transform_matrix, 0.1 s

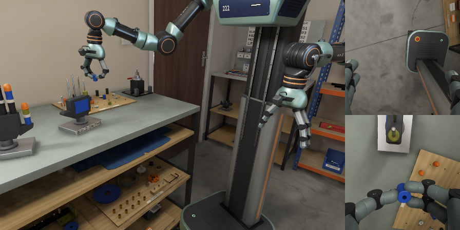R 573 -364 1034, 6 -7 -100, 63 -77 9, 7, tips 0 -13 129, 12 11 131, -12 12 131. L 150 262 952, 0 0 -100, 0 -100 0, 126, tips 0 75 145, 12 -74 147, -12 -74 147. Base. Camera 764 585 1226, -50 -79 -36, -85 52 4
right matrix: 0.773 0.632 0.059 0.573 0.635 -0.770 -0.070 -0.364 0.001 0.092 -0.996 1.034; gripper: 0.007; thumb: 0.000 -0.013 0.129; index: 0.012 0.011 0.131; middle: -0.012 0.012 0.131
left matrix: 1.000 0.000 -0.003 0.150 0.000 -1.000 0.001 0.262 -0.003 -0.001 -1.000 0.952; gripper: 0.126; thumb: 0.000 0.075 0.145; index: 0.012 -0.074 0.147; middle: -0.012 -0.074 0.147
base: 0.000 0.000 0.000

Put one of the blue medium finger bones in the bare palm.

right matrix: 0.762 0.645 0.066 0.607 0.648 -0.758 -0.075 -0.335 0.002 0.100 -0.995 1.063; gripper: 0.000; thumb: 0.000 -0.007 0.126; index: 0.012 0.004 0.128; middle: -0.012 0.006 0.128
left matrix: 1.000 0.000 -0.002 0.150 0.000 -1.000 0.000 0.262 -0.002 0.000 -1.000 0.952
